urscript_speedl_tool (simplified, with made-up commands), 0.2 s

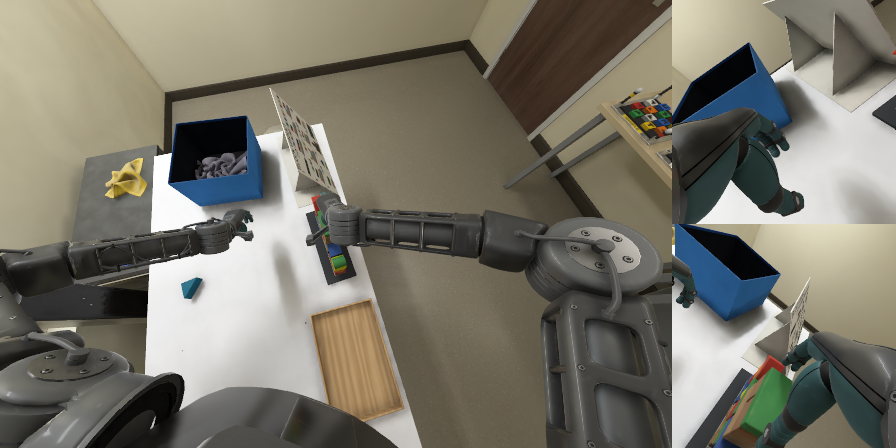R -26 633 265, 1 100 0, -32 0 95, 95, tips 16 -9 124, 24 102 126, 6 102 125, -10 41 64. L -309 746 272, 7 100 -5, 21 -6 -98, 57, tips 15 -11 124, 24 -83 125, 6 -82 125, -10 -40 66. Base. Head 17 69. Camera 903, 0 93 36, 100 0 0

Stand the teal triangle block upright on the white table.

right: speedl(in_tool([-0.002, 0.000, -0.104, 0.00, 0.00, 0.00]), a=5)
right: rq_move(2)
right: set_thumb([0.000, 0.000, 0.000])
right: set_index([0.000, 0.000, 0.000])
right: set_middle([0.000, 0.000, 0.000])
right: set_ring([0.000, -0.001, 0.005])
left: speedl(in_tool([-0.193, 0.080, 0.044, -0.07, 0.07, -0.70]), a=5)
left: rq_move(104)
left: set_thumb([0.000, 0.000, 0.000])
left: set_index([0.000, 0.000, 0.000])
left: set_middle([0.000, 0.000, 0.000])
left: set_ring([0.000, 0.000, 0.000])
set_base([0.000, 0.000, 0.00])
set_head([0.00, 0.00])
